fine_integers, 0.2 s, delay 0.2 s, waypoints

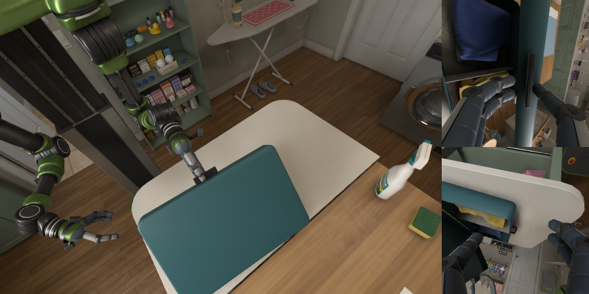R 396 -118 164, 20 69 -70, -94 -6 -33, 100, tips 0 -59 146, 12 57 147, -12 58 147. L 528 233 311, 70 -2 -71, 70 -14 70, 26, tips 0 35 149, 12 -9 146, -12 -7 146. Base. Camera 872 154 895, -53 27 -81, 60 79 -13
39601,-11794,16389,-18354,15140,3986,9951,0,-5913,14572,1152,5732,14687,-1151,5764,14691,52785,23349,31117,19051,16307,7631,2597,0,3511,14881,1152,-877,14626,-1151,-715,14632,0,0,0

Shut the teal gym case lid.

39725,-11798,16342,-18406,15173,3988,9961,0,-5963,14549,1152,5769,14682,-1152,5757,14678,52913,23268,30910,19036,16265,7630,4256,0,5311,14881,1151,-956,14621,-1151,-784,14636,1,52,-4
